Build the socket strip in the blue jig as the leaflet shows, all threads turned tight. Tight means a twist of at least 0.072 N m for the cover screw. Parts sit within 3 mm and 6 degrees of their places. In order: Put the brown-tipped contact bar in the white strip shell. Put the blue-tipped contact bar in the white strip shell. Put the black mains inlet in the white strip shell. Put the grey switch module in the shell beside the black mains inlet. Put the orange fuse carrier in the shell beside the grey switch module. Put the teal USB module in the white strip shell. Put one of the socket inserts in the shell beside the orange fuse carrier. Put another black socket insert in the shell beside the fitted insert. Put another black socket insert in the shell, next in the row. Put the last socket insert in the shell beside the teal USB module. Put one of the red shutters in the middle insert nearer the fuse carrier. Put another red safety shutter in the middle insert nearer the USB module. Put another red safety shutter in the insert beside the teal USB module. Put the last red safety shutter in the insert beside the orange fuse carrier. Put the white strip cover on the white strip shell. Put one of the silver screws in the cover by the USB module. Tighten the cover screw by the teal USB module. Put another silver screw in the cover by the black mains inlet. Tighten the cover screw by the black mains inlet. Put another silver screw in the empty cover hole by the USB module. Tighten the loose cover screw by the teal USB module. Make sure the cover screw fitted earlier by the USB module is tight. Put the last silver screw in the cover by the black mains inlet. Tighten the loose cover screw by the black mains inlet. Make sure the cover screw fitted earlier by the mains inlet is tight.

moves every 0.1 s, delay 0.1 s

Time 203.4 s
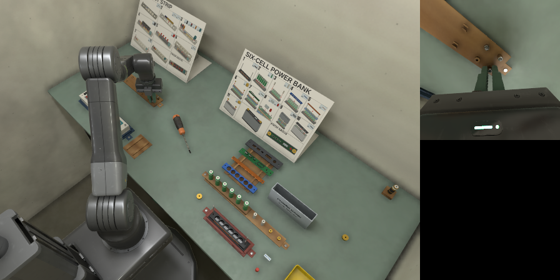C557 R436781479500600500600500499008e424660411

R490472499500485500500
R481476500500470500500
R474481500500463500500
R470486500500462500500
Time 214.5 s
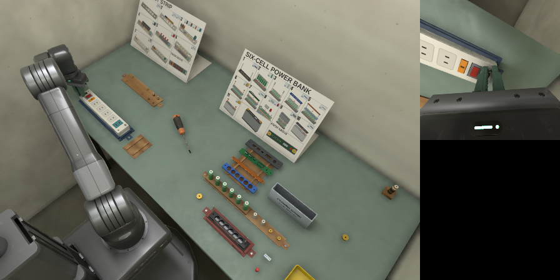C557 R356773482500600500403500523008e382669405

R500499499500557500500
R501499499500557500500
R501499499500557500500
R501499499500557500500
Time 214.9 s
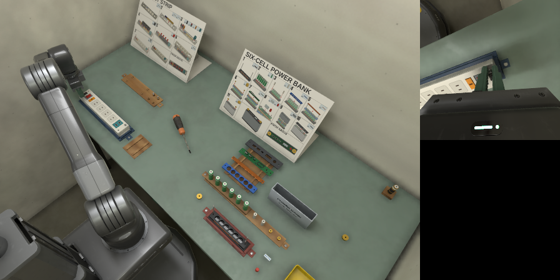C557 R355774482500600500460500592008e382669405

R501499499500557500500
R501499499500556500500
R500499499500556500500
R500499499500557500500
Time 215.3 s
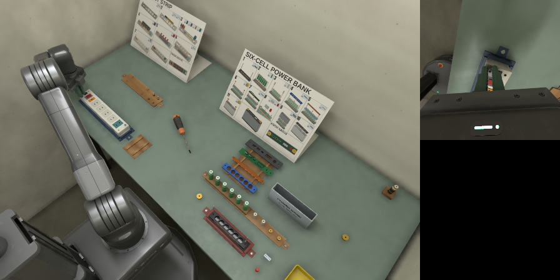C557 R356774482500600500541500591008e382669405

R500499499500557500500
R500499499500557500500
R500499499500557500500
R500499499501557500500
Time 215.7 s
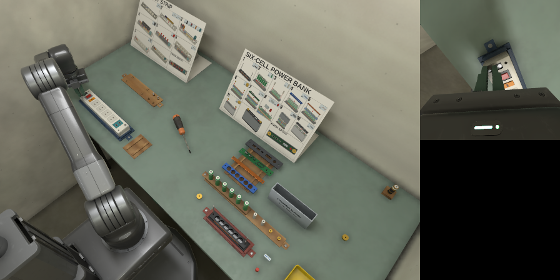C557 R356774482500600500595500530008e382669405

R500499499501557500500
R500499499500557500500
R500499499500557501500
R500499499500557501500
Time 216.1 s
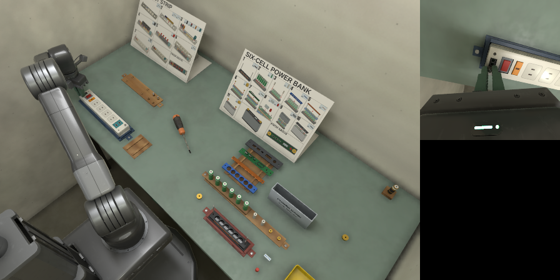C557 R356774482500600500586500449008e382669405

R500499499500557500500
R500499499500556500500
R500499499500556500500
R500499499501557500500
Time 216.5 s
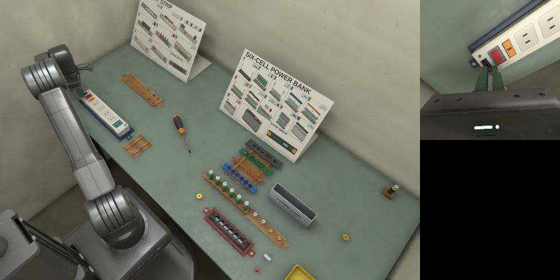C557 R356774482500600500520500402008e382669405

R500499499501557500510
R500499499500557500505
R500499499500553501500
R500499499501534500500
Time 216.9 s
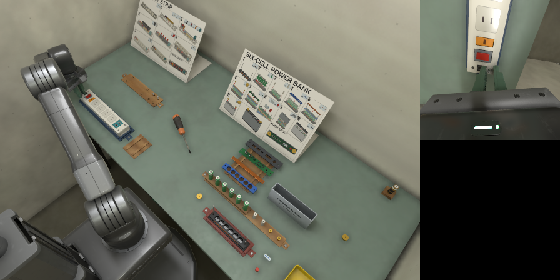C557 R356774482500600500441500419018e382669405

hold
R500499499500502500500
hold
hold
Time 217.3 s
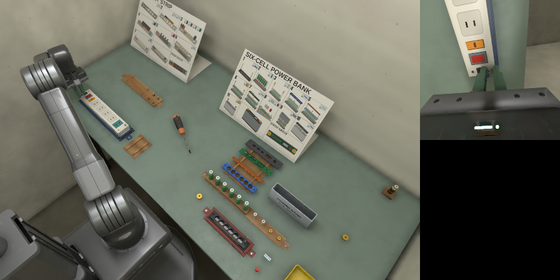C557 R355773481500600500426500433013e382669405

hold
R501500499500476500500
R501500499500453500500
R501499499500444500500
R500499499500444500500
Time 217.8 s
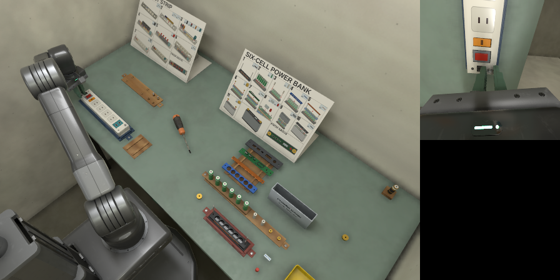C557 R356774481500600500443500418013e382669405

R500499499500443500500
R500499499500443500500
R501499499500443500500
R501499500500443500500
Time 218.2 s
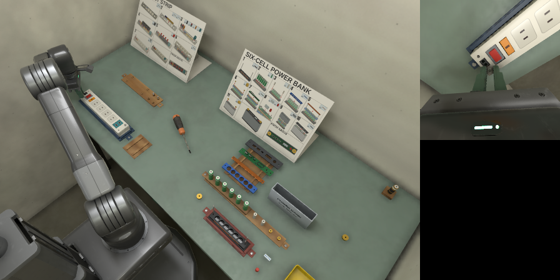C557 R355774481500600500533500406013e382669405

R501499500500443500500
R500499499500443500500
R500499499500443500500
R500499499500443500500
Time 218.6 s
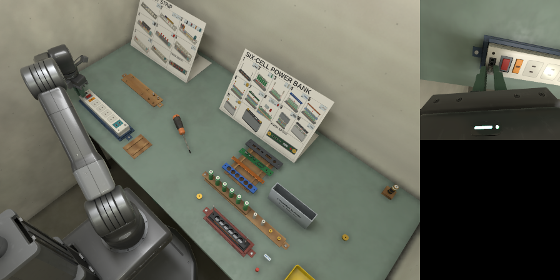C557 R356774481500600500592500461013e382669405

R501499499500444500500
R501499499500444500500
R501499499500443500500
R500500499500443500500
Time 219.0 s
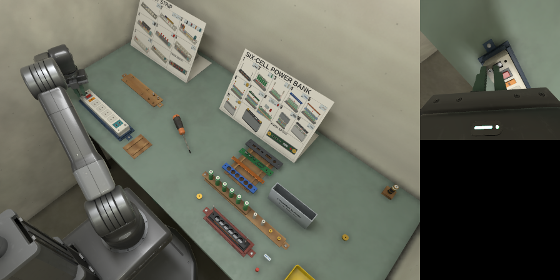C557 R356773481500600500591500542013e382669405

R500500499500443499500
R501499499500443499500
R501499499500443500500
R501499500500443500500
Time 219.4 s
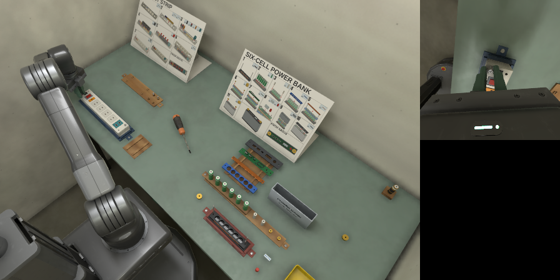C557 R355774481500600500529500596013e382669405

R500499500500443500500
R500499499500443500500
R501499499500444500500
R501499499500444500500
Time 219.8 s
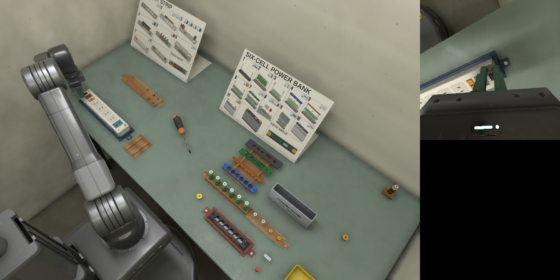C557 R355774482500600500457500590013e382669405

R500499499500443500500
R500499499500443500487
R501499499500443500500
R501499499500447500500
